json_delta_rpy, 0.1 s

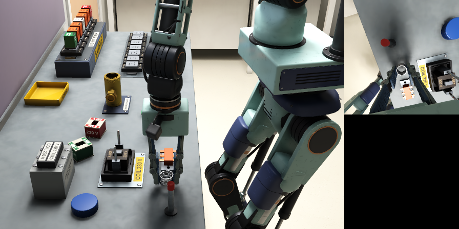R 384 264 829, -1 0 -100, 98 -20 -1, 31. Base. Camera 527 1031 1451, -17 -84 -51, -98 20 0

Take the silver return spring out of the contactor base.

{"arm": {"position": {"x": -0.3, "y": 0.4, "z": -4.7}, "grip": 0.18}}
